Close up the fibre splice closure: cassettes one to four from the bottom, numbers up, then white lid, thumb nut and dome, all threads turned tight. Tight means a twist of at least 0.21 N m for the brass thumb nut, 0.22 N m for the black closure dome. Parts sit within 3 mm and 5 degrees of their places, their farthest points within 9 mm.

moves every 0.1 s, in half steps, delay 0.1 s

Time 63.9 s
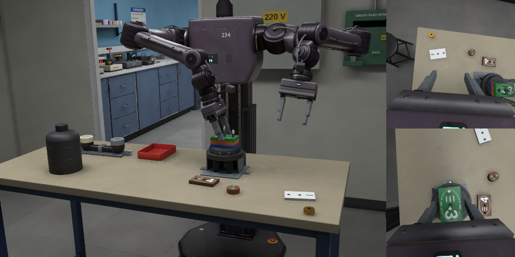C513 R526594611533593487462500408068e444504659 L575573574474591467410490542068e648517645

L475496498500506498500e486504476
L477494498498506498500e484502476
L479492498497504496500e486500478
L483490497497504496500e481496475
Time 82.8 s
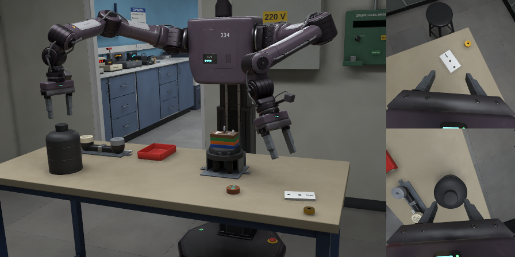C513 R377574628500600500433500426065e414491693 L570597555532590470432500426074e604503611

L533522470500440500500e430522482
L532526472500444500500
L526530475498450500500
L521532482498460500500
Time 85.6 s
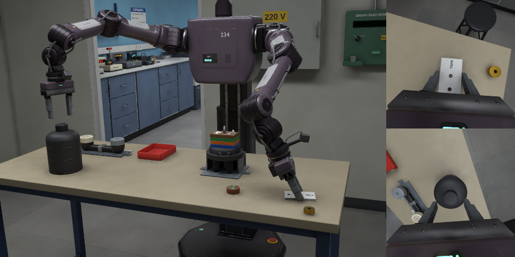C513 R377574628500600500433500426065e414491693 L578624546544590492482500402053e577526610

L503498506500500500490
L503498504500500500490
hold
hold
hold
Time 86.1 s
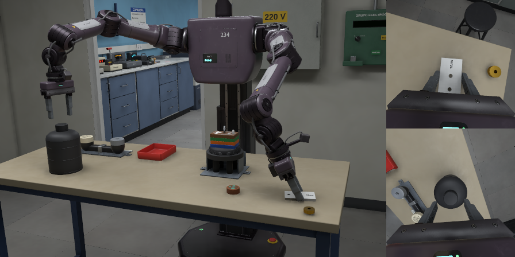C513 R377574628500600500433500426065e414491693 L578624546544590492482500402053e577526610

hold
hold
L503498506
L503498508
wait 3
L503482506500504500500
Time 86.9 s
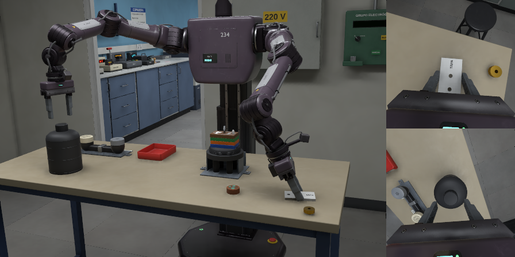C513 R377574628500600500433500426065e414491693 L578624546544590492482500402053e578526610

L499466508500508500500
L493460516500522500500
L486460523500538500500
L479458528500550500500e561444501
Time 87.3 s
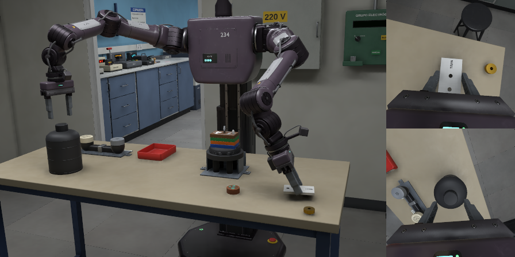C513 R377574628500600500433500426065e414491693 L576617548543589487470500405053e588517608

L473456533500558502500e558444506
L472456535500562500500
L469458534500564500500
L467462534502564500500
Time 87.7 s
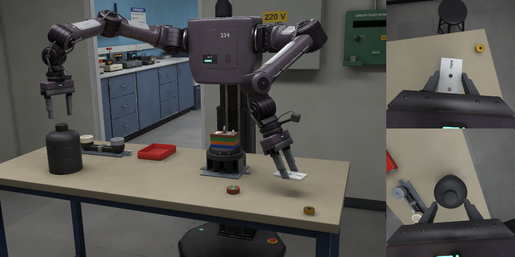C513 R377574628500600500433500426065e414491693 L570608555532589469431500427053e603505611

L468460536502564500500
L468458536500564500500e557486522
L468458536500564500500e559494526
L468460536500562502500e554490527
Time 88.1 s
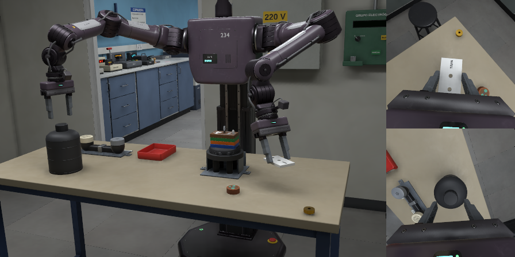C513 R377574628500600500433500426065e414491693 L562597563512589457403500475053e616501616

L466462538500562500500
L467462540500564500500
L465464541500564500500
L465466543500564500500
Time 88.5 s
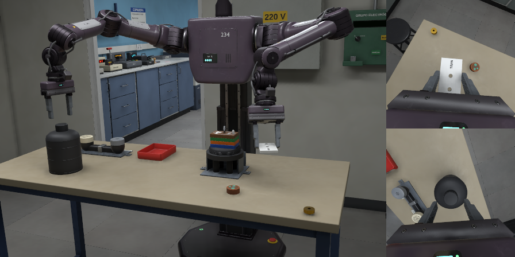C513 R377574628500600500433500426065e414491693 L555590571493589456401500517053e627499623

L465468545500564500500
L465470545500564500500
L466470547500564500500
L464474549502564500500
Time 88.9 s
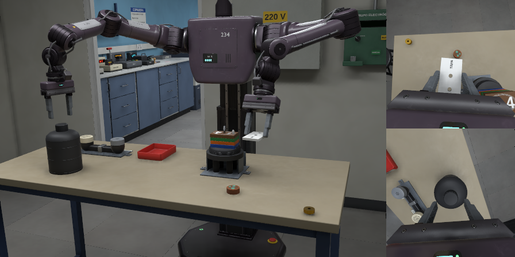C513 R377574628500600500433500426065e415491692 L547583580473589464421501561053e634500629

L464478549502564500500
L464482551500564500500
L465484553500564502500
L465488555500564502500
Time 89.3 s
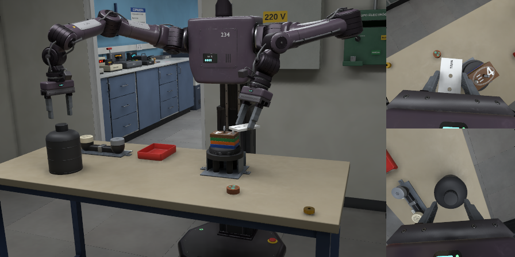C513 R377574628500600500433500426065e415491692 L537579593458590484465500594053e635500629

L465492557500564500500
L465496557500564500500
L467500555500560500500
L472504550500552500500
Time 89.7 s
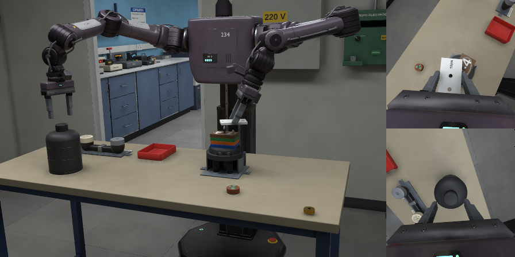C513 R377574628500600500433500426065e415491692 L530578603456590503507500600053e629498625

L479506540500542500500
L487510529500530500500
L493514517500518500500e479490487
L497510509500508500500e486494492
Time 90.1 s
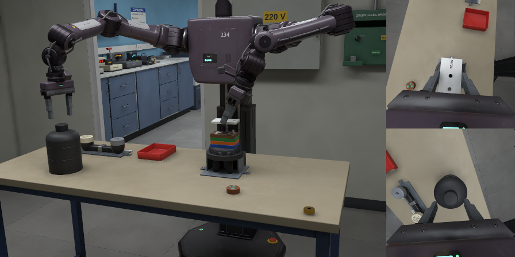C513 R377574628500600500433500426065e415491693 L526580611459590516536500593053e624496622

hold
L502498502
hold
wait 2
L502500500
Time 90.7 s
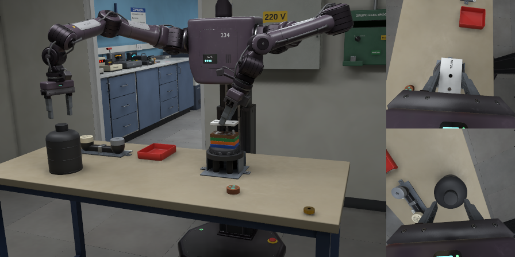C513 R377574628500600500433500426065e415492693 L525581611459590516537500593053e623496622

L502500498
hold
hold
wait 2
L500502502500500502500
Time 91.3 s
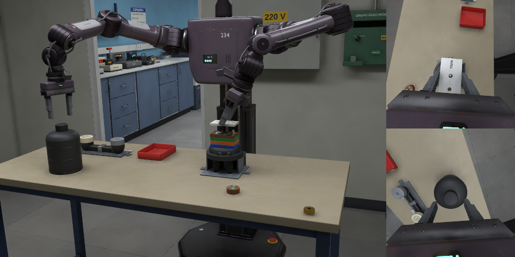C513 R377574628500600500433500426065e415492692 L525581611459590516537500593053e623496621

L500506502
L502508502
L502508502
L502510502
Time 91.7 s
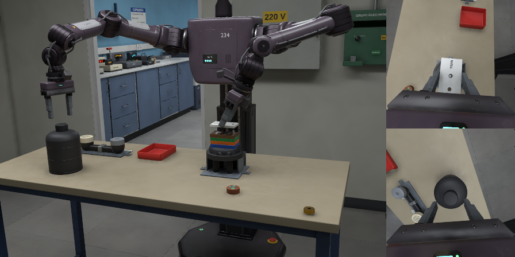C513 R377574628500600500433500426065e415492692 L525583611458589517537500593053e623497621

L502510502
L502510502
L502510502
L502510502
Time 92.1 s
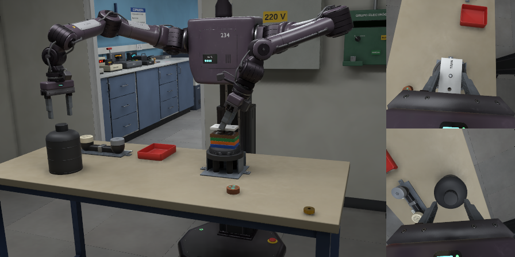C513 R377574628500600500433500426065e415492692 L525586611458589516537500593053e623498621

L500510502
L500510502
L502510502
L502510502
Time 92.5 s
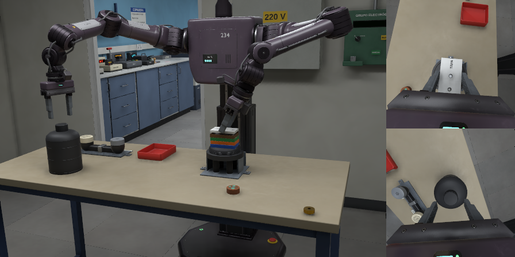C513 R377574628500600500433500426065e415492693 L525588611458589516537500593053e622499620

hold
hold
L502500502498500500515
hold
